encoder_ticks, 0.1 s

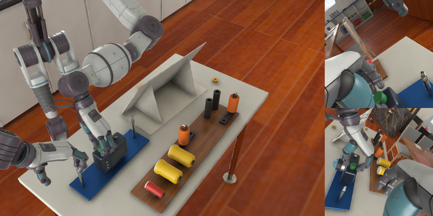R joints 68 42 -49 70 95 -83 -66, 764 -288 262, 0 0 -100, 11 99 0, 77, tips 22 9 153, 34 107 155, 9 106 155. L joints 64 16 -76 97 19 -93 83, 662 -111 151, 0 0 -100, -98 -19 0, 33, tips 22 -32 153, 34 -85 154, 9 -85 155. Torso joints 557. Base. Camera 1388 -403 1080, -56 45 -70, 63 78 0
2820,2523,1496,2850,3133,1103,1302,77,22,9,153,34,107,155,9,106,155,2778,2227,1180,3152,2270,995,2997,33,22,-32,153,34,-85,154,9,-85,155,557,0,0,2048

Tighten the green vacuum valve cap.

2820,2523,1496,2850,3133,1103,1302,77,22,9,153,34,107,155,9,107,154,2778,2230,1179,3152,2271,1005,2988,25,22,-35,153,34,-81,154,9,-80,154,557,0,0,2048
